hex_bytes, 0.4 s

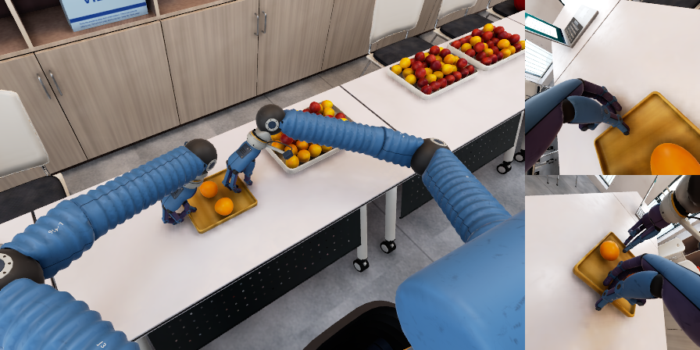R -27 889 697, 0 100 -1, -84 -1 -55, 30, tips 15 19 145, 24 64 142, 6 64 142, -9 32 71. L -192 891 588, 14 98 10, 82 -17 54, 29, tips 15 -19 144, 24 -63 142, 7 -64 142, -9 -31 71. Camera 1659, 3 77 64, 100 -4 0

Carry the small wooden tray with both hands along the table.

800802800800800800DA77FF85880680778E8038007988008008008008007FE800800800800DE080A79D8007FD8778027FD8627FC800800800
